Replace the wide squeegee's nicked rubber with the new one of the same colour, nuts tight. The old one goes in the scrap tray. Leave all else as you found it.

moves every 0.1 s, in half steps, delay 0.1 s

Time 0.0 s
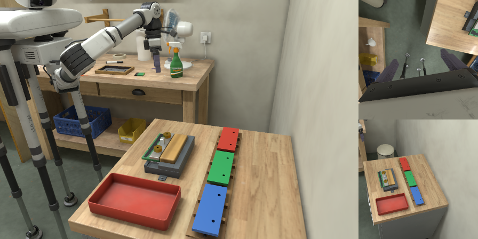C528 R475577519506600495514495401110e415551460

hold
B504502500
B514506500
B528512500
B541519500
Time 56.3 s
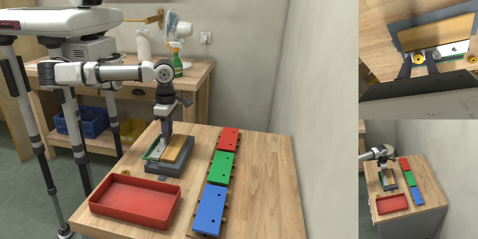C528 R487616442500600500460500408034e397560448

R501500502501622502500e503506497
R500500500501622502500e502502499
R500500500500622500500
R500500500500622500500e500502500
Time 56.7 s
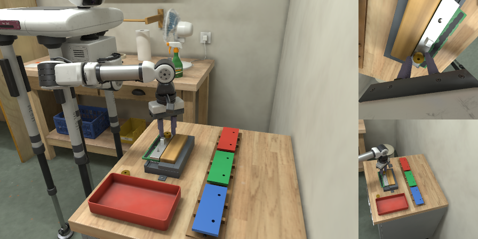C528 R487616442500600500405500469034e397561448

R500498500500622500500e500498500
R500502500501622502500e500508496
R500500500501622502500e500500500
R500500500501614502487
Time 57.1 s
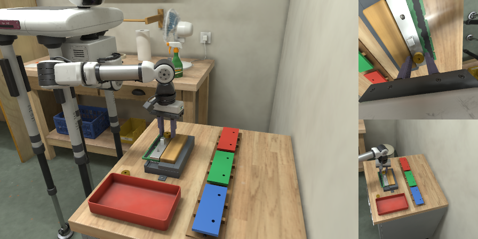C528 R487616442500600500414500551034e397560448

R500500500500572500500
R500500500500520500500
R500500500500456500500
R502500499500408500500
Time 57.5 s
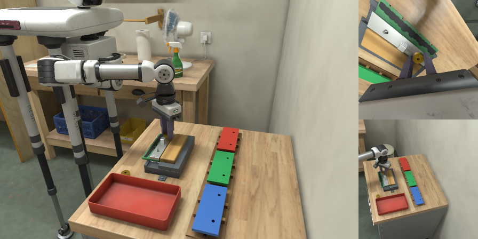C528 R487616442500600500439500579027e397559449

R502500499499384498500
R502500499499378498493e504542485
R502500499499376498504
R502500499499376498500
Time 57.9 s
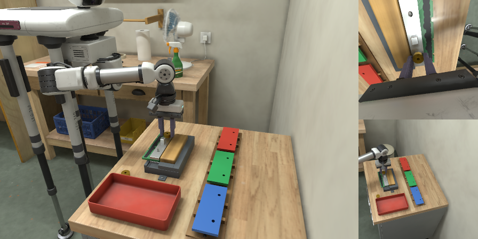C528 R487616442499600500401499513027e397565447

R502500499499376498500
R502498499499378498500
R502498499499378498500e500520496
R504498498501378497500e500502500
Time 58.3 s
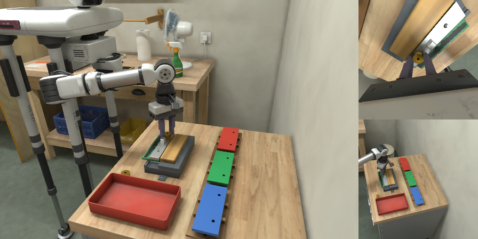C528 R487616442499600500424499435027e398571445

R504498498501376497500
R504498498501376497500e499506498
R504500498499376498500e498496501
R504498500499378498500
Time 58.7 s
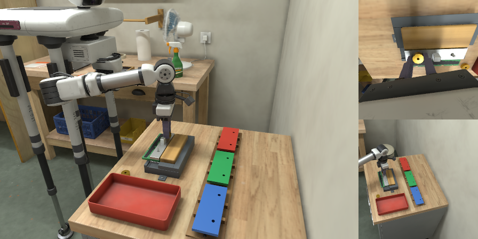C528 R487616442499600500499500400027e398573444

R504498500499378498500e499508498
R503498501501378497500e495494502
R503498501501376497500
R503498501499376498500e499510498
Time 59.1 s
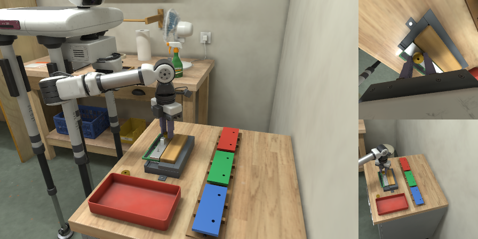C528 R487616442500600500574500432027e398572444

R503498501499378498500e496494502
R503498501499378498500
R503498501499378498500e499508498
R502498499500378500500e498498501
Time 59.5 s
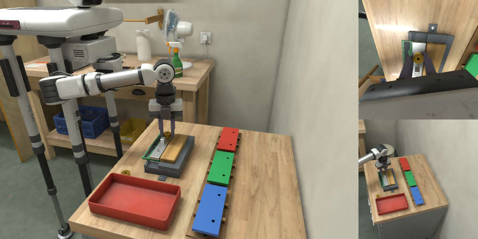C528 R487616442500600499599500510027e398572444

R502498499500378500500e501492502
R502498499501378497500
R502498499501378497500
R502498499499386498500
